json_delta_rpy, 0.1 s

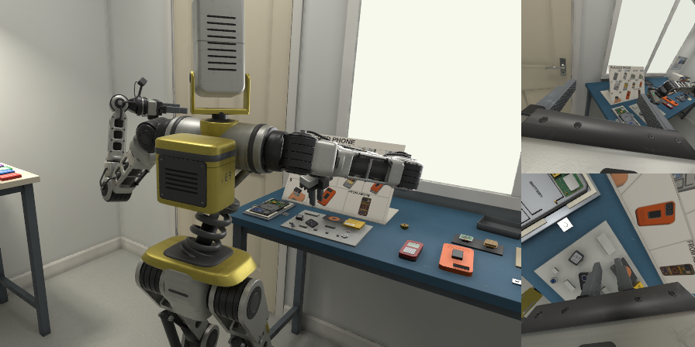R 407 -170 79, 38 6 -92, 83 -46 31, 24. L 318 342 362, 77 -64 -7, -64 -77 -1, 110. Base. Camera -806 -523 500, 87 41 -26, 44 -90 4

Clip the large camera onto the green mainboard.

{"right": {"position": {"x": -9.3, "y": -24.0, "z": -0.8}, "rotation": {"roll": 1.9, "pitch": 1.9, "yaw": -2.5}}}
